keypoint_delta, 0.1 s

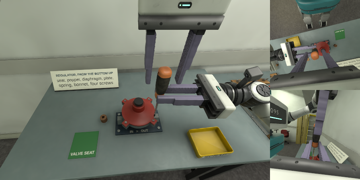R 71 249 225, -100 0 1, 1 0 100, 27. L 70 188 225, 0 100 0, -100 0 0, 64. Base. Head 0 46. Camera 489, 0 72 70, 100 0 0

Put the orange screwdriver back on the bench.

R500500500500500527500499474 L500464500499500501499501501 B500500500 E499500
